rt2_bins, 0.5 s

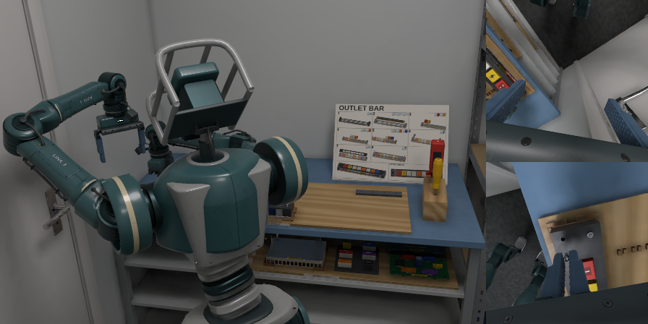R 570 -62 95, -1 -1 -100, 73 -69 0, 8. L 404 104 315, 0 0 -100, 0 100 0, 110. Base. Camera -1005 458 836, 82 -44 -38, -49 -87 -6

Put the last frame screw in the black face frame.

0 133 136 122 128 127 128 255 128 128 128 128 128 128 0 128 128 128
